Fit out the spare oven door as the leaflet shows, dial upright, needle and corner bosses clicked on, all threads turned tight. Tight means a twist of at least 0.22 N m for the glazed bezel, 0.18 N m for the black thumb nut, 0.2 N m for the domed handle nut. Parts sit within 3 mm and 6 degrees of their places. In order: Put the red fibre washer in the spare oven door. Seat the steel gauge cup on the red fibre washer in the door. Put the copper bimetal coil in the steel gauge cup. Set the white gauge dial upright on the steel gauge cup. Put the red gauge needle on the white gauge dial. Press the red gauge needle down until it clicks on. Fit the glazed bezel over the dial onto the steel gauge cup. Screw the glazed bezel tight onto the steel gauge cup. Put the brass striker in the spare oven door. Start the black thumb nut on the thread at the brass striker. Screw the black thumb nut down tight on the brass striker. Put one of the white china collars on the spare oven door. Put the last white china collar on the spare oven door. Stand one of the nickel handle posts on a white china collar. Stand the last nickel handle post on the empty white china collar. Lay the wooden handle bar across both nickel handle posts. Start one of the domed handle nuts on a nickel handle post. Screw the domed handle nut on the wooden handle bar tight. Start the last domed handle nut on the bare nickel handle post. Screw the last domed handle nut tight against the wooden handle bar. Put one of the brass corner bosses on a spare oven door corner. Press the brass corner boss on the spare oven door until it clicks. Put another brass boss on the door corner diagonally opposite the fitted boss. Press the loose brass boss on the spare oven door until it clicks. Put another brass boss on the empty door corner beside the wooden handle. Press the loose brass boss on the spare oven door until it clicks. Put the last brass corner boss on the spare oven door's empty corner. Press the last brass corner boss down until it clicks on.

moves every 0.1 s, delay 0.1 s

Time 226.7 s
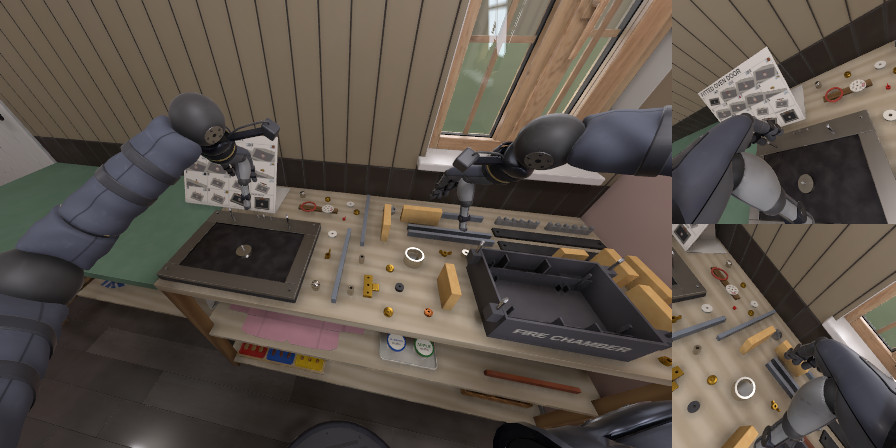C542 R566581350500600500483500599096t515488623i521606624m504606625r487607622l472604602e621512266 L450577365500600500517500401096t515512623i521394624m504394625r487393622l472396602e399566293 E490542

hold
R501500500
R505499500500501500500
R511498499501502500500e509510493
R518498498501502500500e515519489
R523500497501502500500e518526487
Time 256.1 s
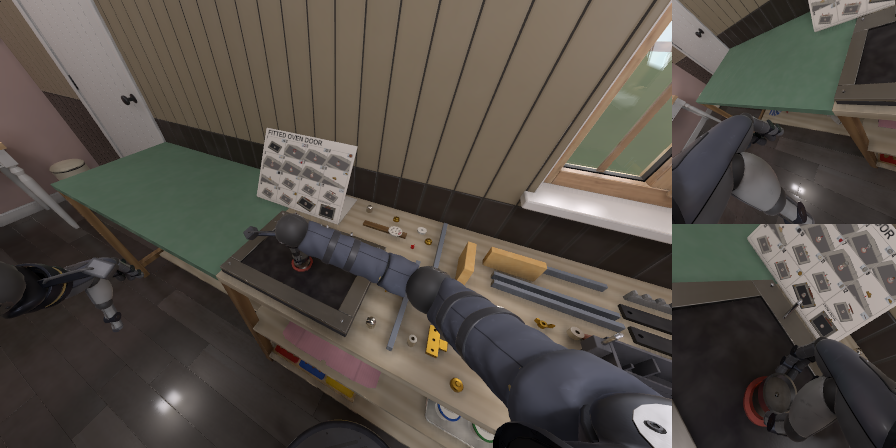C542 R474633364500600500500500600045t515515624i524575625m506575625r490543556l478542551e549602311 L396605310500600500531500405096t515512623i521394624m504394625r487393622l472396602e362556217 E490542

R500499500
R500500500
hold
hold
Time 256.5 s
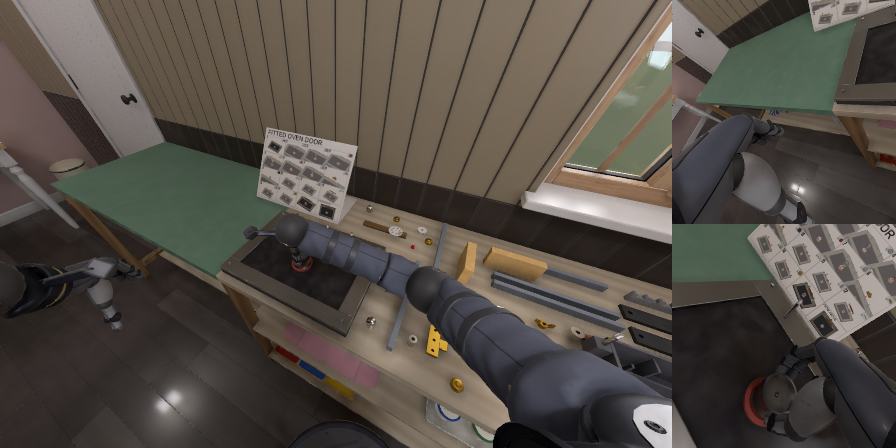C542 R474633363500600500500500600045t515515624i524575625m506575625r490543556l478542551e549602311 L396605310500600500531500405096t515512623i521394624m504394625r487393622l472396602e362556216 E490542

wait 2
R500499500
R501497500
R500497499
R500498498
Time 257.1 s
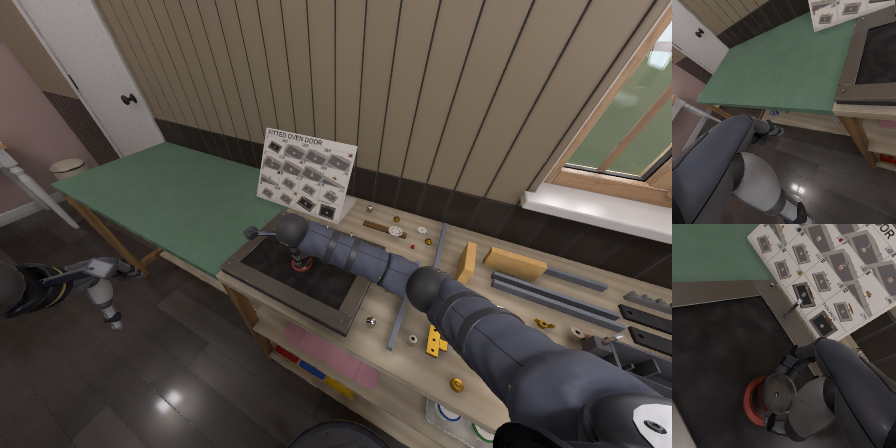C542 R474632363500600500500500600045t515515624i524575625m506575625r490543556l478542551e549602311 L396605310500600500531500405096t515512623i521394624m504394625r487393622l472396602e362556216 E490542

R499502498
R500504499
R500505499
R500506499
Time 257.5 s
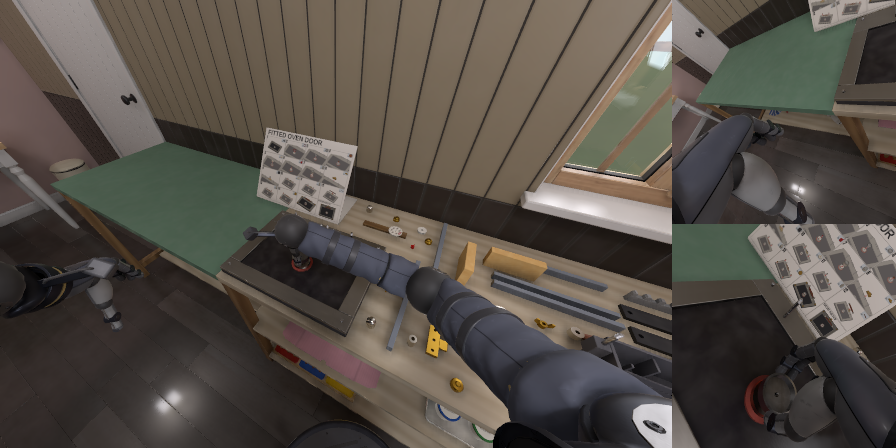C542 R474633363500600500500500600045t515515624i524575625m506575625r490543556l478542551e549602311 L396605310500600500531500405096t515512623i521394624m504394625r487393622l472396602e362556216 E490542

R500506500
R500505500
R500505499
R500505499
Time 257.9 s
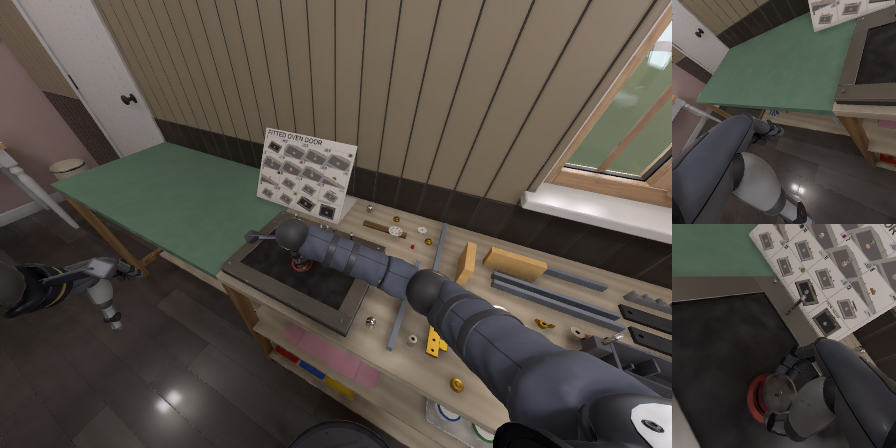C542 R474636363500600500500500600045t515515624i524575625m506575625r490543556l478542551e549603310 L396605310500600500531500405096t515512623i521394624m504394625r487393622l472396602e362556216 E490542

hold
hold
hold
hold
R500500500t500515498i499492498m500492498
